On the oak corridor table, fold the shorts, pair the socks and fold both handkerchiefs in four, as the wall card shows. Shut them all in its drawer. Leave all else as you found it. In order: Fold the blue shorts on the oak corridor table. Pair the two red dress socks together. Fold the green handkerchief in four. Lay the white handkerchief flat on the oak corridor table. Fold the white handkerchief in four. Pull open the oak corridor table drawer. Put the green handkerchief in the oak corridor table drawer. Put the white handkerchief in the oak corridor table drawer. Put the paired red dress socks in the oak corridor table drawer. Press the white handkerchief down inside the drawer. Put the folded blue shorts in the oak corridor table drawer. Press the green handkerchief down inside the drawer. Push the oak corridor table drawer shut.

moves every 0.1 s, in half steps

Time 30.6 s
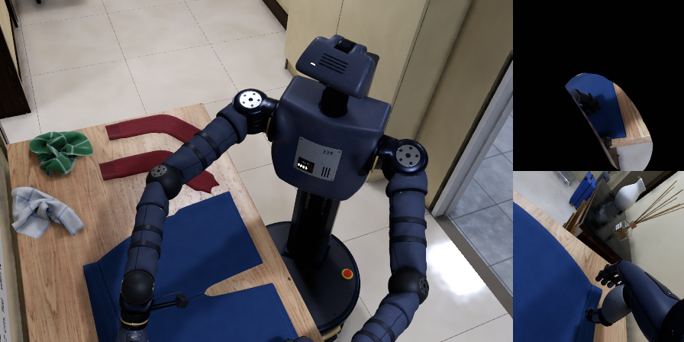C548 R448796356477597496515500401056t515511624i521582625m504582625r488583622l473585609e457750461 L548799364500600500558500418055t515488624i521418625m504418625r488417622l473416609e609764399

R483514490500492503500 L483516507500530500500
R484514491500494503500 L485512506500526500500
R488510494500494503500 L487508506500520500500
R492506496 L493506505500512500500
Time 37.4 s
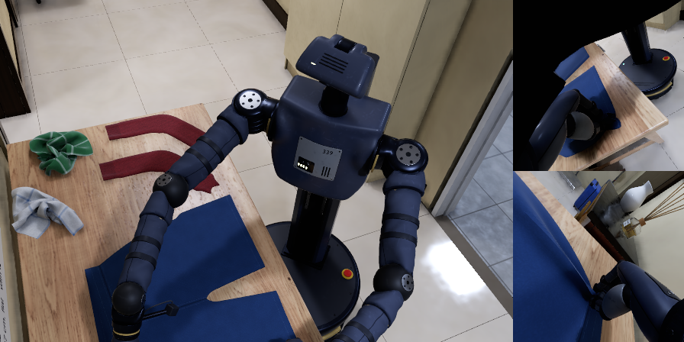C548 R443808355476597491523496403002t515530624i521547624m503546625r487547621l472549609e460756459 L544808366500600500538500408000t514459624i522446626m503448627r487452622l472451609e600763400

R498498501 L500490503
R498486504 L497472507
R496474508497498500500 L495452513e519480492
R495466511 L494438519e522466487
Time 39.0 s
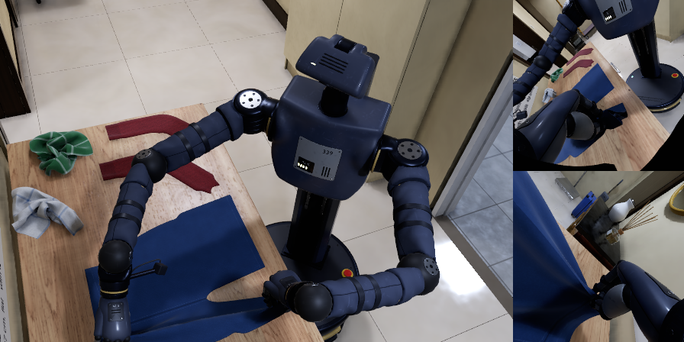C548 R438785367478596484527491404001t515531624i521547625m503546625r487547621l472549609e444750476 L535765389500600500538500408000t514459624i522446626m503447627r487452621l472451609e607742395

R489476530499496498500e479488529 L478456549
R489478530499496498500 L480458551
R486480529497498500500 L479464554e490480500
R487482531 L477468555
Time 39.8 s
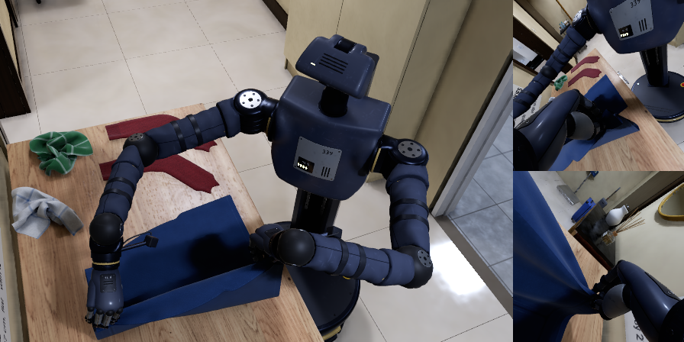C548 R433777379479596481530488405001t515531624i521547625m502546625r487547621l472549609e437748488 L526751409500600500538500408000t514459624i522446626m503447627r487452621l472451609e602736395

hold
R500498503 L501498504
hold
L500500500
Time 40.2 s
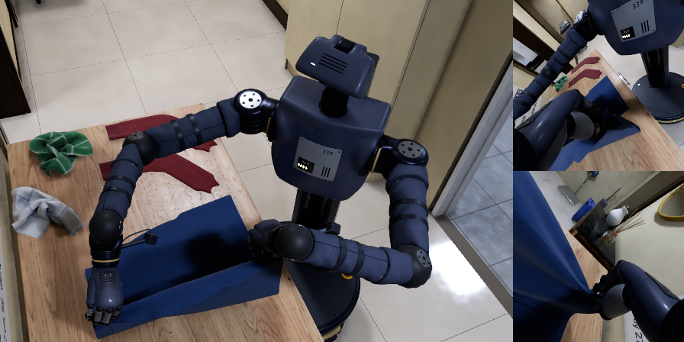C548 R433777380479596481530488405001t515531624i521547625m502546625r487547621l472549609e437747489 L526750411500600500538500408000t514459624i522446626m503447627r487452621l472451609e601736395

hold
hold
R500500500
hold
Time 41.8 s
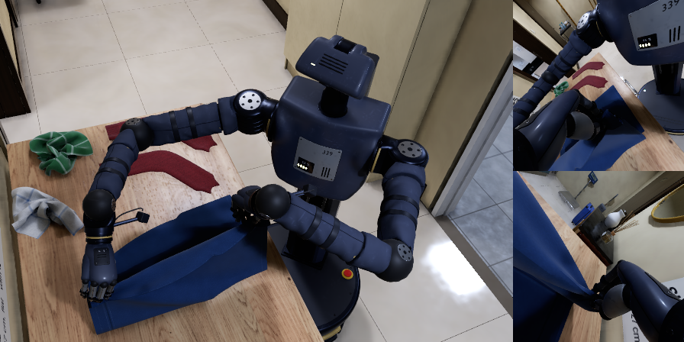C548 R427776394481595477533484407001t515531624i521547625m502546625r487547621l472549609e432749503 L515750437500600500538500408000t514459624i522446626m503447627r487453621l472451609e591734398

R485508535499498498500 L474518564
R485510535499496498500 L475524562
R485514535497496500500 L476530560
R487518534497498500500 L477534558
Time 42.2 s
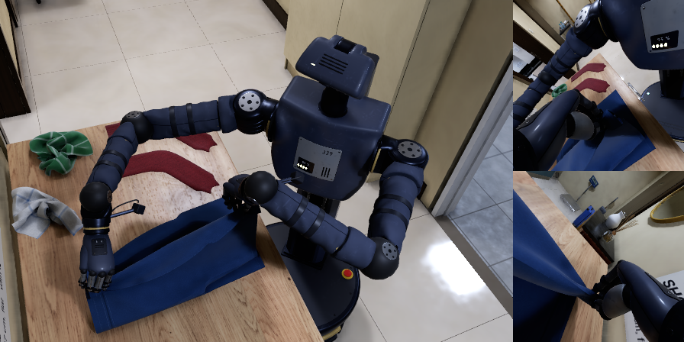C548 R424779401482595475535482408001t515531624i521547625m502546625r487547621l472549609e431749511 L509755450500600500538500408000t514459624i522446626m503447627r487453621l472451609e584736400

R486518532 L479536557e471510511
R487520531499498498500 L479540554e474510511
R488522528497498500500e498496536 L480544551
R488526528497498500500 L480546548
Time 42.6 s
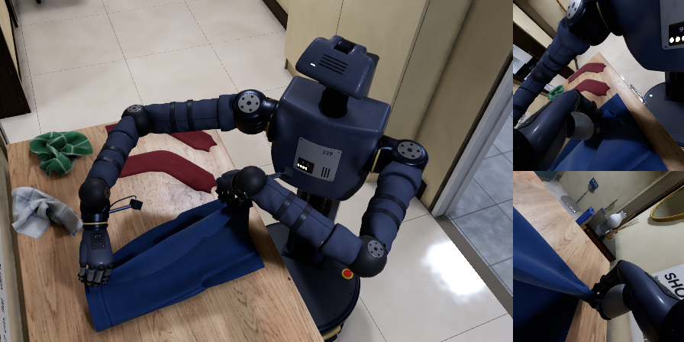C548 R421783408482595473536480409001t515531624i521547625m502546625r487547621l472549609e430750519 L505764461500600500538500408000t514459624i522446626m503447627r487453621l472451609e578739403

R490522527497498500500 L480548548e480494509
R491528526499498498500 L483554546e486474508
R490528524497496500500 L483554541e482472510
R489528522 L485556538e479484512
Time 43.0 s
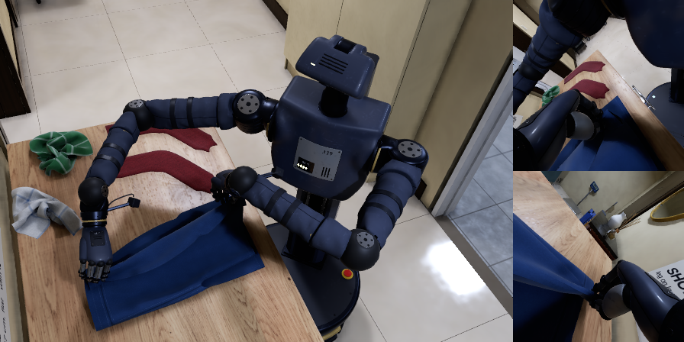C548 R419789413484594471538478410001t515531624i521547625m502546625r487547621l472549609e430750525 L501776471500600500538500408000t514459624i522446626m503447627r487453621l472451609e574736405

R492530520497498500500 L487558534e479502512
R493528517 L489554530e481516511
R495526513499498498500 L490548524
R495518511 L493536517
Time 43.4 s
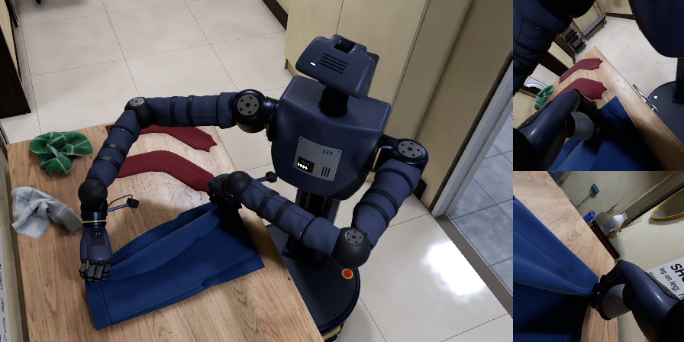C548 R417795417485594469539477411001t515531624i521547625m502546625r487547621l472549609e431750528 L498787477500600500538500408000t514459624i522446626m503447627r487453621l472451609e570738408

R497514507 L495526511e490524507
L499514506e497518502
L501504502e501510502
R500498500
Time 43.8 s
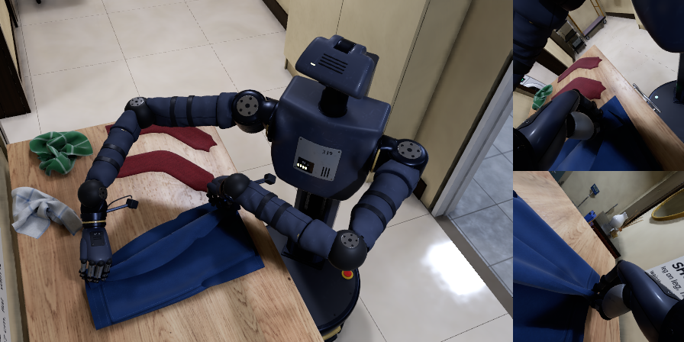C548 R417796417485594469539477411001t515531624i521547625m502546625r487547621l472549609e431751529 L498789478500600500538500408000t514459624i522446626m503447627r487453621l472451609e569742409

hold
hold
hold
hold
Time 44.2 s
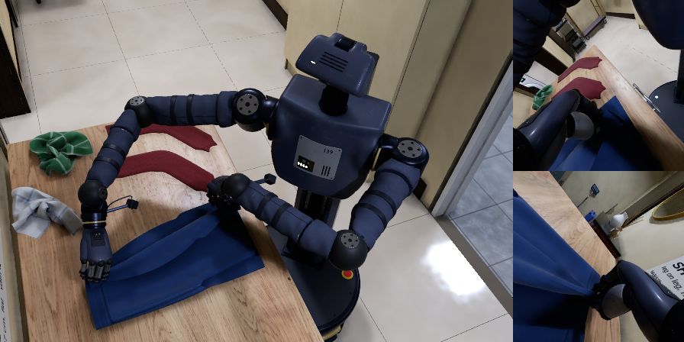C548 R417797417485594469539477411001t515531624i521547625m502546625r487547621l472549609e431750529 L498790478500600500538500408000t514459624i522446626m503447627r487453621l472451609e569742409

hold
hold
hold
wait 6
R503490493 L506482488
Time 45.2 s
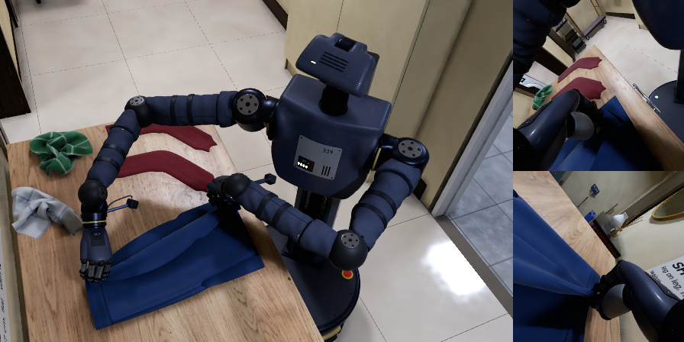C548 R417796417485594469539477411001t515531624i521547625m502546625r487547621l472549609e431750529 L498790478500600500538500408000t514459624i522446626m503447627r487453621l472451609e569742409

R505480487501502502500 L513464474
R510472479504502502500 L520450459
R514468475506502501500e501500487 L524442451e536462478
R512468472504502502500e498496470 L527438447e539456480
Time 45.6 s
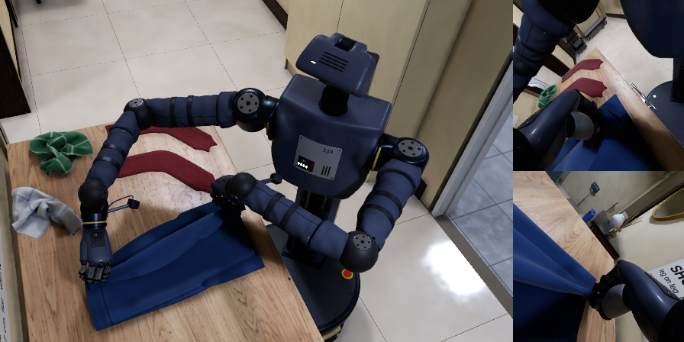C548 R419791413484594472538479410001t515531624i521547625m502546625r487547621l472549609e431750525 L501780470500600500538500408000t514459624i522446626m503447627r487453621l472451609e575737405

R511468470504504502500 L525440446e542466480
R513472469504504502500e500496466 L526446443e539478485
R514474468504504502500 L526448440e542480483
R516474467504502502500 L528450439
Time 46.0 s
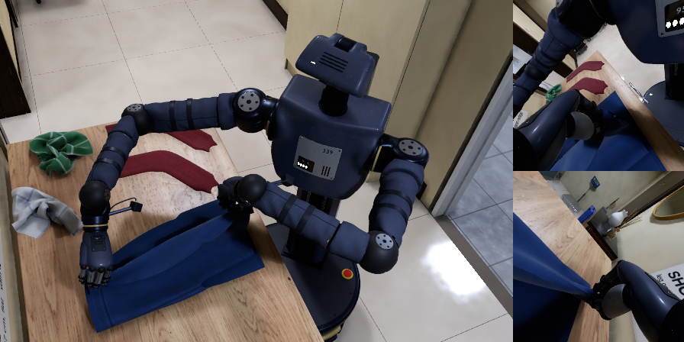C548 R421785407482595475535482408001t515531624i521547625m502546625r487547621l472549609e430749518 L507768458499600500538500408000t514459624i522446626m503447627r487453621l472451609e584731401

R516480467504502502500 L531454439
R514478464504502502500 L529456436
R516480464 L529460433
R516482464503502500500 L528464439
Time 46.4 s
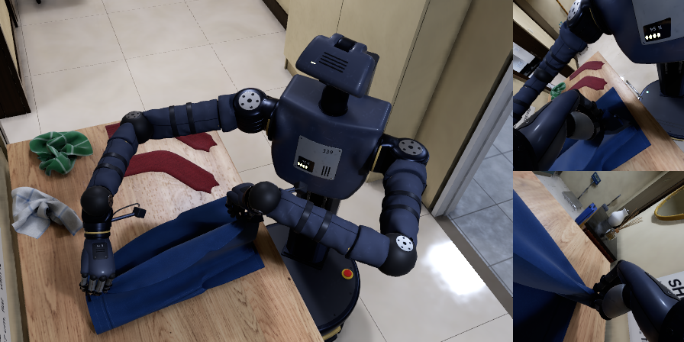C548 R424781399481596478535485407001t515531624i521547625m502546625r487547621l472549609e431749510 L513759444500600500538501408000t514459624i522446626m503447627r487453621l472451609e592728398

R514486468 L524470447
R511490478501502502500 L519478460
R507494485 L512486472e513486498
R504496492 L507492485e509490499
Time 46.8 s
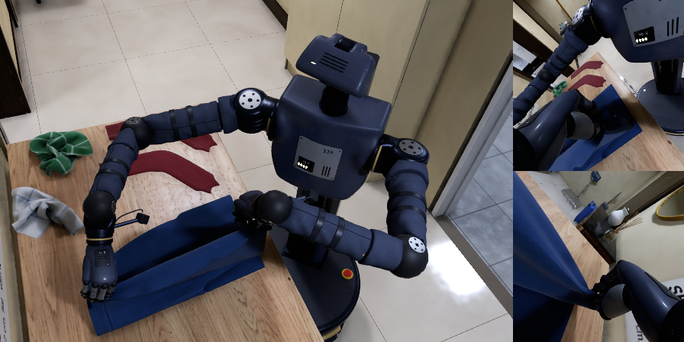C548 R427779394480596479533487407001t515531624i521547625m502546625r487547621l472549609e432748504 L517754435500600500538500408000t514459624i522446626m503447627r487453621l472451609e597727397

hold
hold
hold
hold
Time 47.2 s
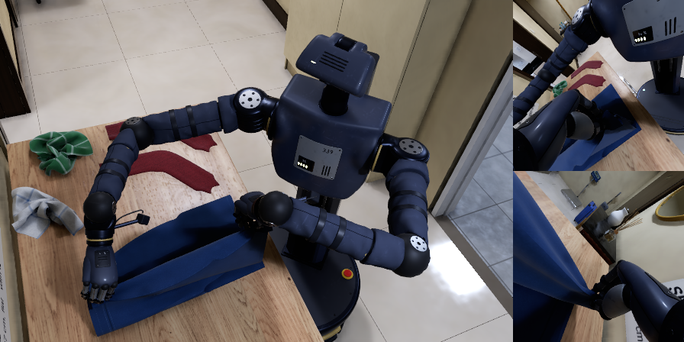C548 R427778394480596479533487407001t515531624i521547625m502546625r487547621l472549609e432748503 L517754434500600500538500408000t514459624i522446626m503447627r487453621l472451609e598726397

R500500500
L501500502
R497504507 L497510510
R495508513499498498500 L493522517
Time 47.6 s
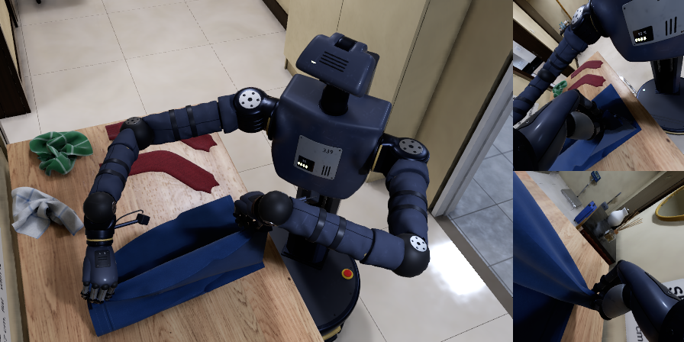C548 R427779394480596479533487407001t515531624i521547625m502546625r487547621l472549609e432748504 L517754435500600500538500408000t514459624i522446626m503447627r487453621l472451609e597727397

R490512521496498498500 L490534527
R488514525496496498500 L487542534
R490518527497496500500 L484544540
R490518527497498500500 L484544540
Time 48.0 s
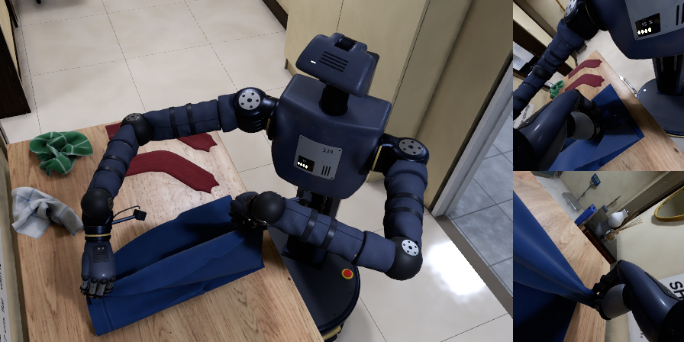C548 R425782399481595476536484408001t515531624i521547625m502546625r487547621l472549609e431749510 L514763441500600500538500408000t514459624i522446626m503447627r487453621l472451609e594731397

R490518527496498498500 L484542540e479514505
R490516524496498498500 L483542541e477514506
R490518524497498500500 L483540541e476512507
R490518524497498500500 L483540541
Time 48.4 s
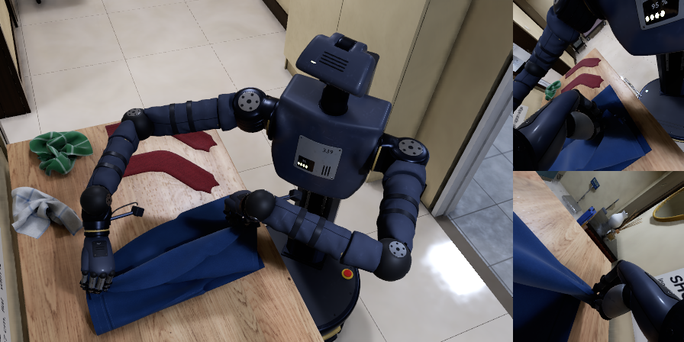C548 R422786404482595474537481409001t515531624i521547625m502546625r487547621l472549609e431750516 L510772450500600500538500408000t514459624i522446626m503447627r487453621l472451609e589734399

R490518524497498500500 L483540541
R490520524497498500500 L483540541
R492520523496496498500 L483540541
R492520523 L481540543
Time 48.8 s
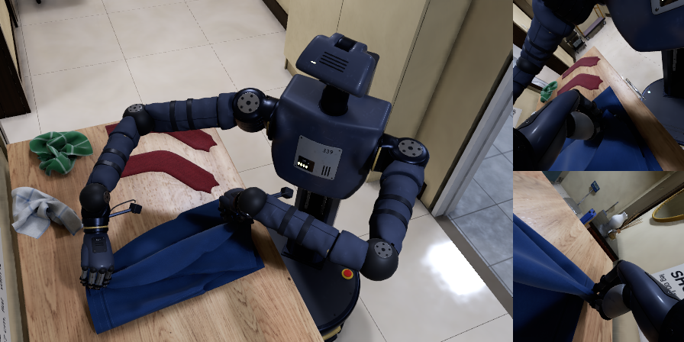C548 R420790409484594471538479410001t515531624i521547625m502546625r487547621l472549609e431751522 L507781459500600500538500408000t514459624i522446626m503447627r487453621l472451609e583738401

R490520521497498500500 L483540541
R490522521496498498500 L483540541
R492520520496498498500 L485536538e473510514
R493518517497498500500 L487530534
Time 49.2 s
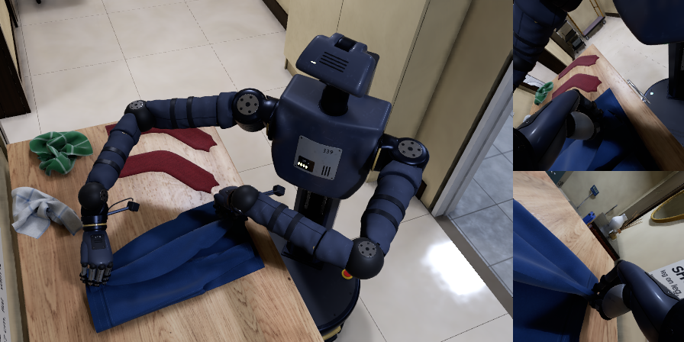C548 R419795414485594468539476411001t515531624i521547625m502546625r487547621l472549609e431751526 L503789468500600500538500408000t514459624i522446626m503447627r487453621l472451609e577742404

R495514513 L490524524
R497510510499498498500 L494518519
L497508510
hold
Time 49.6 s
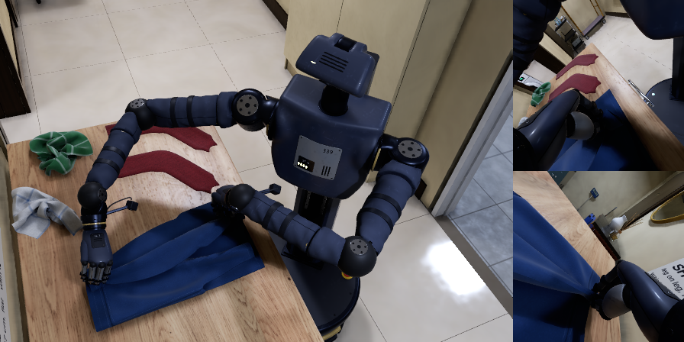C548 R418797416486593467540475412001t515531624i521547625m502546625r487547621l472549609e431752528 L501793472500600500538500408000t514459624i522446626m503447627r487453621l472451609e574743406

R500500500 L500500500
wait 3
R500502503 L496500508
R499502506497500500500 L493502517
R497502507494500499500 L490506524
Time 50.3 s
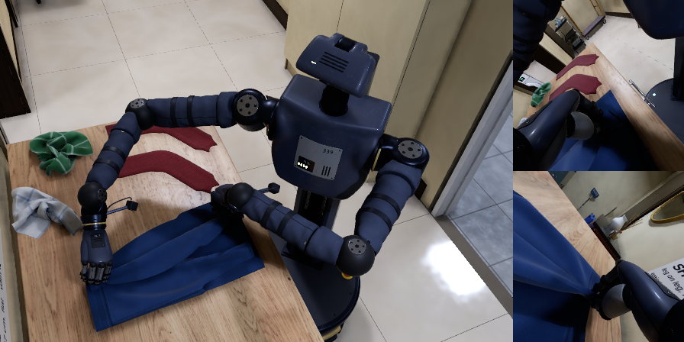C548 R418797416486593466540474412001t515531624i521547625m502546625r487547621l472549609e431752529 L500793474500600500538500408000t514459624i522446626m503447627r487453621l472451609e572744407

R496504508494498499500 L488508528
R497506510496498498500 L489510530
R496506508496498498500 L490512527
R496508508493498497500 L490514527
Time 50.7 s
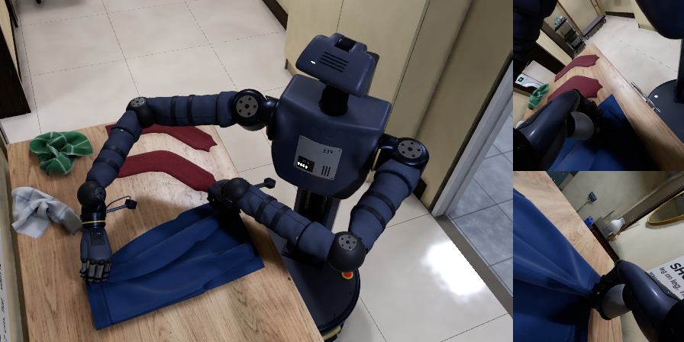C548 R417798418488592463541471414001t515531624i521547625m502546625r487547621l472549609e432752531 L498796480500600500538500408000t514459624i522446626m503447627r487453621l472451609e568745410

R497510510493498497500 L490516524e481516515
R497510510493498497500 L492516523e486526515
R497510507493498497500 L494516519e489526512
R498510504494500499500 L495514513e492520510
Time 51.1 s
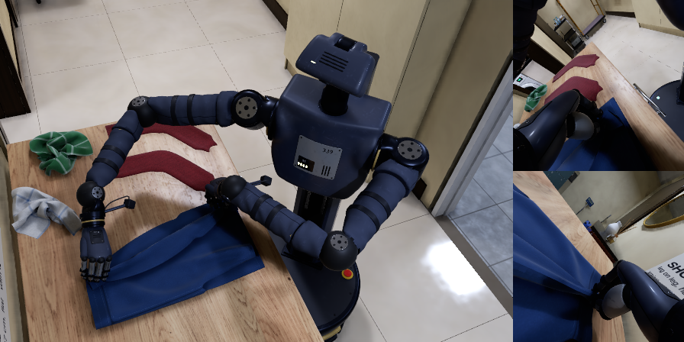C548 R416801419490590458542465416001t515531624i521547625m502547625r487547621l472549609e432753533 L496799484500600500538500408000t514459624i522446626m503447627r487453621l472451609e565749413

R498506504497500500500 L497510510e495510506
L498504504
hold
hold
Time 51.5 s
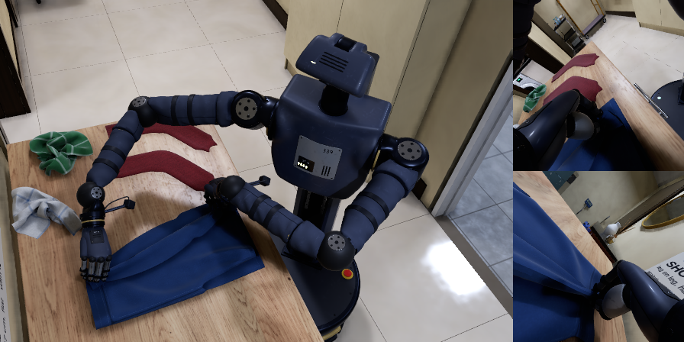C548 R416802420491590457541464416001t515531624i521547625m502547625r487547621l472549609e432754534 L495800485500600500538500408000t514459624i522446626m503447627r487453621l472451609e564750414

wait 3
Rt503527489i498486493m502495496r500503501l499502500 Lt504472486i497515493m501509495r500498501l500498501
Rt501511496i499503500m501507500r499509501l498510501 Lt502492495i498500498m500495498r500492501l498490502
Rt500493501i500522502m501524501r499523501l499522501 Lt501517500i500485500m500484500r499475501l499478501
Rt500485501i500525501m501526501r499527501l500524500 Lt501526501i501482500m501482499r499473500l500477500
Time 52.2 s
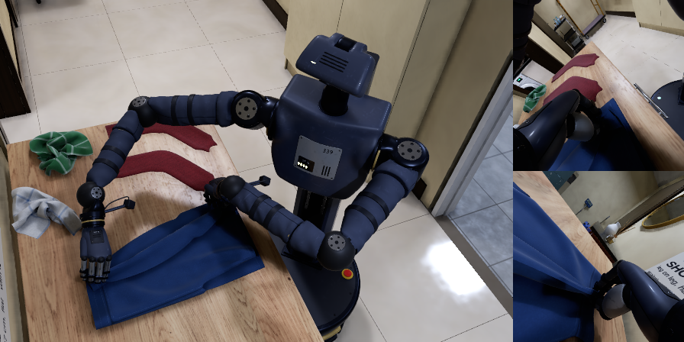C548 R416801420491590457542464416007t516533623i521554626m503556626r487557623l470559610e432754534 L495800485500600500538500408003t514460623i520442625m503441626r487443622l470440611e564750414

Rt499481501i500523499m501522499r501519500 Lt501528501i501481500m501486499r500480500l501485499
Rt500489501r501509499l501509499 Lt500514500m501489499r501491499l502493499
Rt500497500i500505499m500504499r501503499l501505499 Lt500503500l501494499
Lt500499500i500499500m500496500
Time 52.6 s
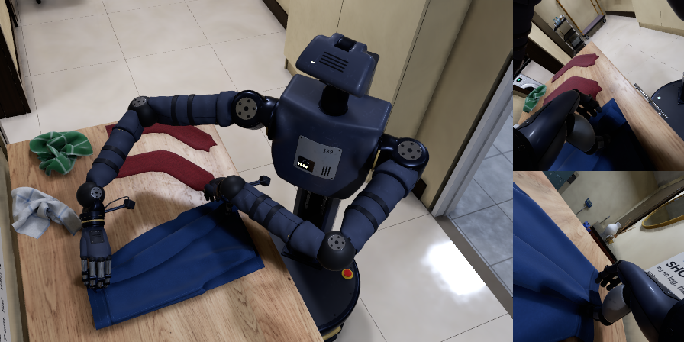C548 R416801420491590457542464416047t515516624i521577625m504578625r487576622l472577609e432754534 L495800485500600500538500408046t515485624i521423625m504424625r487423622l472424610e564750414

Rt500501500l501502500
hold
hold
hold
R501488502503502500500 L502488499
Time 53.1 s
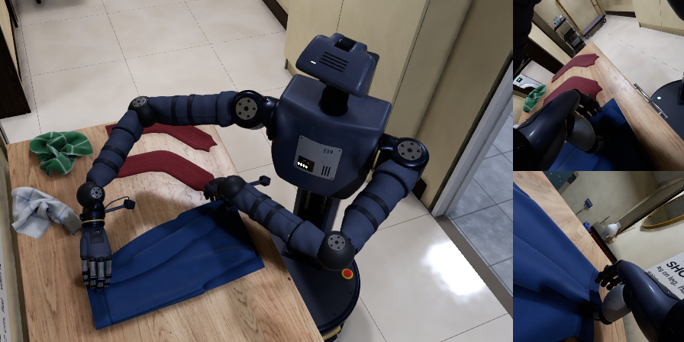C548 R416801420491590457541464416046t515517624i521577625m504578625r488577622l472579609e432754534 L495800485500600500538500408045t515483624i521423625m504423625r488423622l472421610e564750414

R501474504504504502500 L502474499
R499460508507506503500 L500460497
R500454510510508503500 L500454497
R499454508510508503500 L500456497
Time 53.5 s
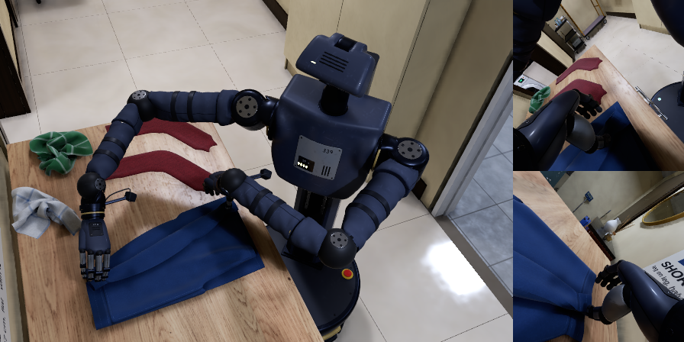C548 R416793422487592463538470412046t515517624i521577625m504578625r488577622l472579609e432749535 L495792485500600500538500408045t515483624i521423625m504423625r488423622l472421610e564747413

R497460507510506503500 L500462497
R498470504507504503500 L500470497
R500480503504504502500 L500480497
R501490502503502500500 L500488500
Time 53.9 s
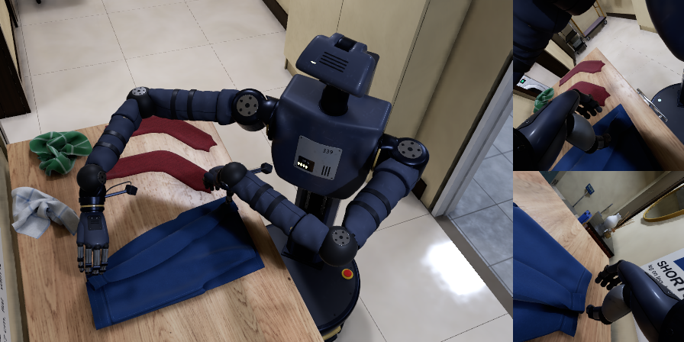C548 R415788423484593467535475410046t515517624i521577625m504578625r488577622l472579609e431747536 L495786484500600500538500408045t515483624i521423625m504423625r488423622l472421610e564744413

R501496502 L500496500
hold
hold
hold
R502498496e499492498 L502500499
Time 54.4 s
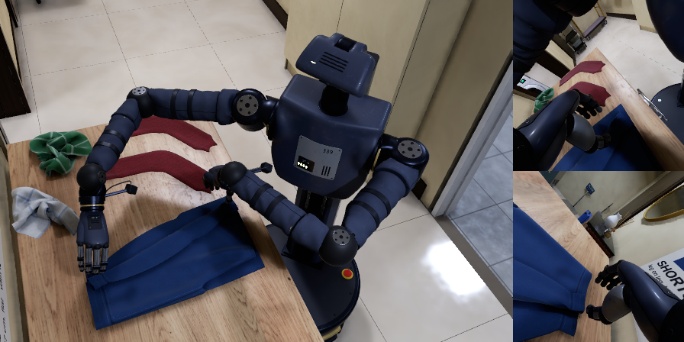C548 R415787423484593468536475410046t515517624i521577625m504578625r488577622l472579609e431747536 L495786484500600500538500408045t515483624i521423625m504423625r488423622l472421610e564743413

B500500498
R502498496 L502500499 B500500496
R503502498 L500500497 B500500494
R505502494500498500500 L502500496500498500500 B500500493
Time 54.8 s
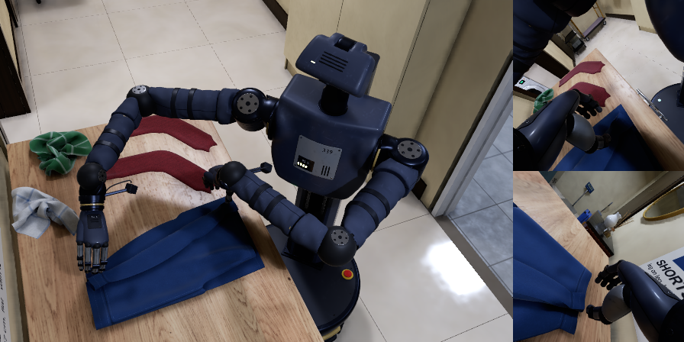C548 R415787424484593468535475410046t515517624i521577625m504578625r488577622l472579609e431746536 L495786485500600500537500407045t515483624i521423625m504423625r488423622l472421610e563744412

R507500490 L504500495 B500500491
R509498486500496500500 L504500492500498500500 B500500490
R511498482500496500500 L504500492500496500500 B500500489
R512500479500496500500 L504500492500496500500 B500500488
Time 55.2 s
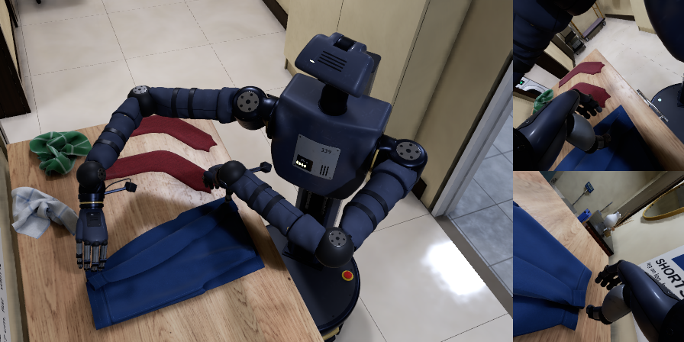C548 R414787425484593468534475409046t515517624i521577625m504578625r488577622l472579609e432747538 L495786485500600500537500407045t515483624i521423625m504423625r488423622l472421610e562744412

R515500476500496500500 L504500489500496500500 B500500486
R516500475500496500500 L505500486500494500500 B500500485
R516498472500494500500 L506498485500494500500e514492489 B500500484
R519500466500494500500 L509498485500494500500e514492489 B500500483
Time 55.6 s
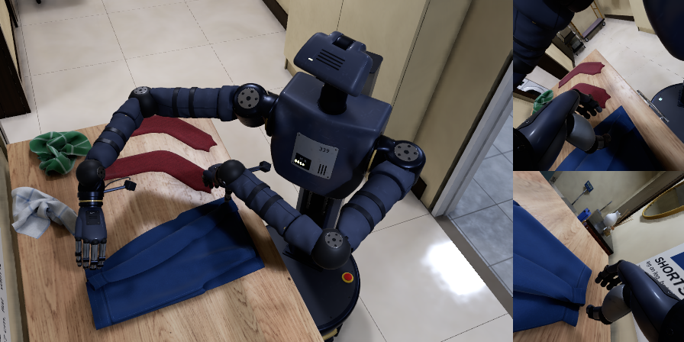C548 R413787426484593468534475409046t515517624i521577625m504578625r488577622l472579609e432749539 L494786486500600500536500407045t515483624i521423625m504423625r488423622l472421610e560743410

R520500465500494500500 L507500484500494500500e515496487 B500500482
R523502465500494500500 L507502481500494500500e515498487 B500500481
R522498462498492501500 L507498481500494500500 B500500479
R525498459500492500500 L510498481500492500500 B500500478
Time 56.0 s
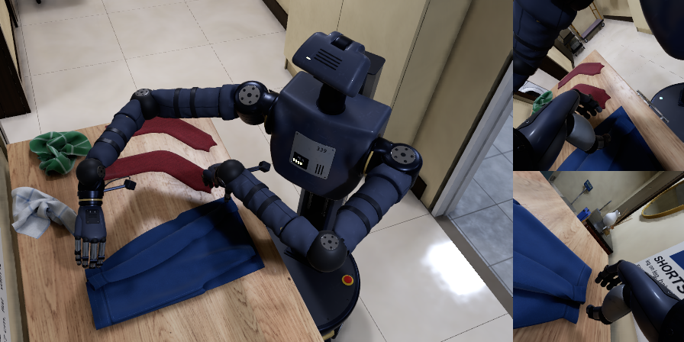C548 R412788428483593468533475409046t515517624i521577625m504578625r488577622l472579609e433751539 L494786487500600500535500406045t515483624i521423625m504423625r488423622l472421610e557742408

R526498457500492500500 L509500481500492500500 B500500478
R528500454500492500500 L509500478500492500500 B500500478
R530500451500492500500 L510500476500492500500 B500500477
R529500450500490500500 L510500476500490500500 B500500476
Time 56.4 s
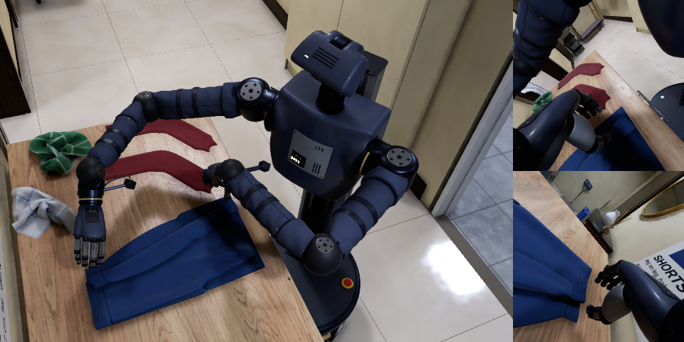C548 R412787428483594469532475409046t515517624i521577625m504578625r488577622l472579609e434754539 L494786487500600500535500406045t515483624i521423625m504423625r488423622l472421610e554742405

R530500451499490501500 L511500477500490500500 B500500476
R530498449499490501500 L510500474500490500500 B500500475
R530498447500492500500 L511500475500490500500 B500500475
R531500448500490500500 L512500473500490500500 B500500475
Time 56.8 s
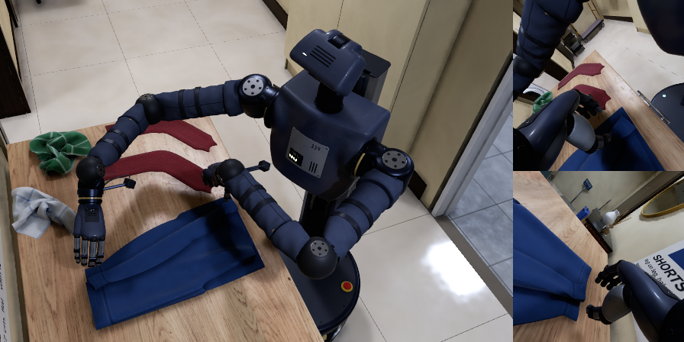C548 R412787429483593469532475409046t515517624i521577625m504578625r488577622l472579609e436756539 L494786487500600500535500406045t515483624i521423625m504423625r488423622l472421610e551741402

R533500447500490500500 L511498473500490500500 B500500475
R533498445500490500500 L511498473500490500500 B500500475
R532498444500490500500e503498452 L510500473498490499500 B500500475
R531500446500490500500 L510500473498490499500 B500500475
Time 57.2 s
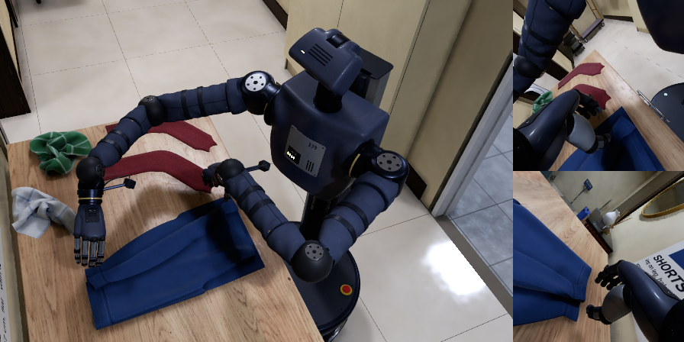C548 R412787428483593469532475409046t515517624i521577625m504578625r488577622l472579609e438756538 L494786487500600500535500406045t515483624i521423625m504423625r488423622l472421610e547741400

R532500447500490500500 L511500474500492500500 B500500475
R533500447499490502500 L511500473500490500500 B500500476
R532498447499490502500 L512500474500490500500e524488482 B500500476
R531500446500490500500 L510500476500490500500e522488483 B500500477
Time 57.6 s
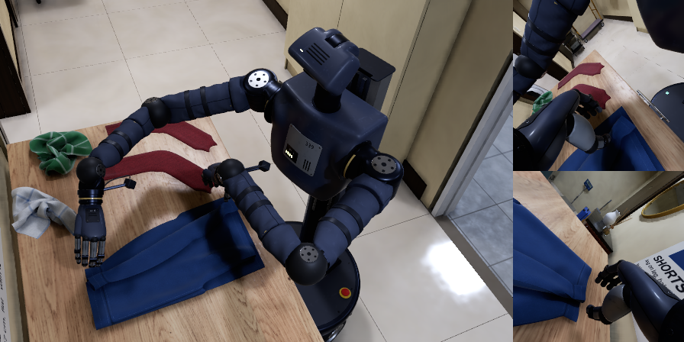C548 R412787428483593469533475409046t515517624i521577625m504578625r488577622l472579609e440757537 L494786487500600500535500406045t515483624i521423625m504423625r488423622l472421610e544740397

R531500448500490500500 L510500476500490500500 B500500478
R529498450500492500500e508492454 L509500475500490500500 B500500478
R529500452500492500500e508492456 L511500476500492500500 B500500479
R529500454500492500500 L510500476500492500500 B500500480
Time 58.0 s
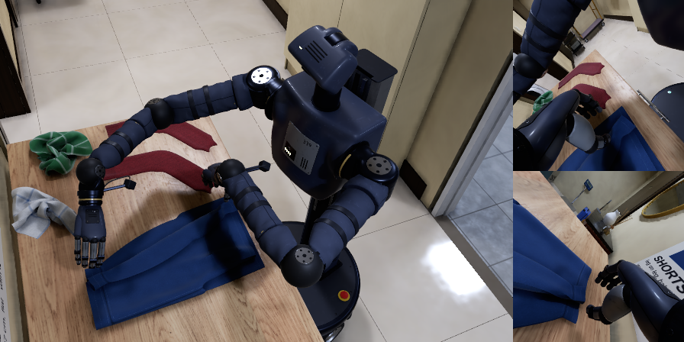C548 R413787427483593469533475409046t515517624i521577625m504578625r488577622l472579609e443756535 L494786486500600500536500407045t515483624i521423625m504423625r488423622l472421610e541738395

R528500454500492500500 L511500479500492500500 B500500481
R526498455500492500500 L511500478500492500500 B500500482
R524498458500492500500 L508500479500492500500 B500500483
R522500462497492501500 L508500482500492500500 B500500484
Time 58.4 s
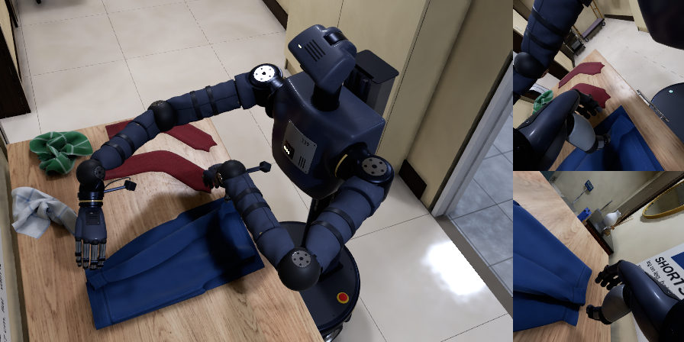C548 R413787426484594469534475409046t515517624i521577625m504578625r488577622l472579609e446756532 L494786486500600500536500407045t515483624i521423625m504423625r488423622l472421610e540738393

R522500464497494501500 L507500484500494500500 B500500485
R521500466500494500500 L507500483500494500500 B500500486
R520498467500494500500 L507498483500494500500 B500500488
R519500469500494500500 L506498485500494500500 B500500490
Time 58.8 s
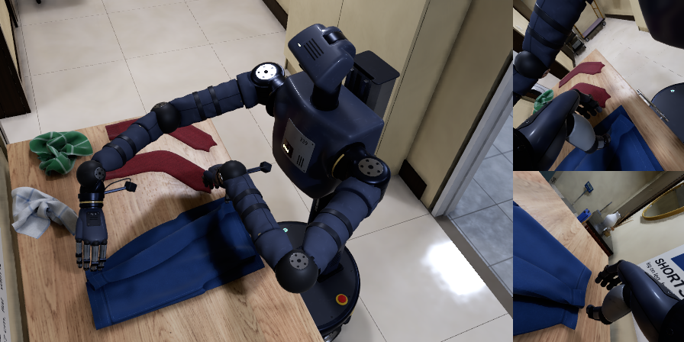C548 R414787425484593468534475410046t515517624i521577625m504578625r488577622l472579609e448756530 L495786485500600500537500407045t515483624i521423625m504423625r488423622l472421610e538738392

R517500472500494500500 L505500487500494500500 B500500491
R513500477 L506500490 B500500492
R511500481500496500500 L505500491500498500500 B500500493
R510500484 L503500491500496500500 B500500495
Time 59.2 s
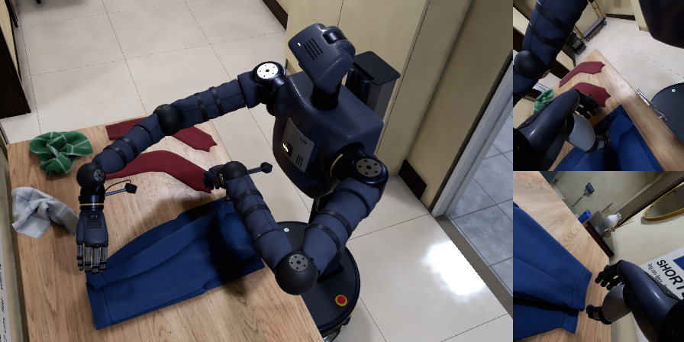C548 R415787424484593468535475410046t515517624i521577625m504578625r488577622l472579609e450756528 L495786485500600500538500407045t515483624i521423625m504423625r488423622l472421610e538738390

R509498486500498500500 L503500492 B500500497
R507498487 L504500495 B500500498
R506498489500498500500 L503500497498498499500
R505500493 L501500496
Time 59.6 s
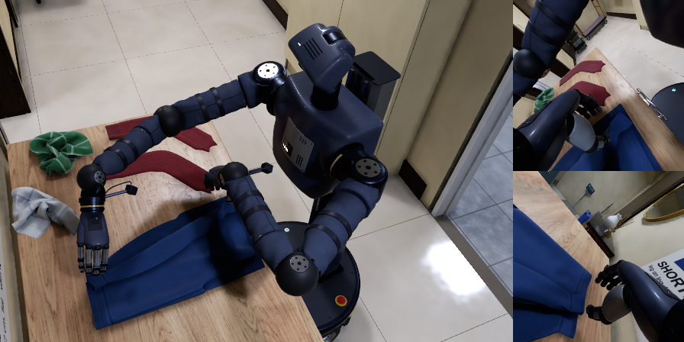C548 R416787422485593468536475410046t515517624i521577625m504578625r488577622l472579609e451755526 L495786484500600500539500408045t515483624i521423625m504423625r488423622l472421610e538738390

R504500495
hold
hold
hold
E507501
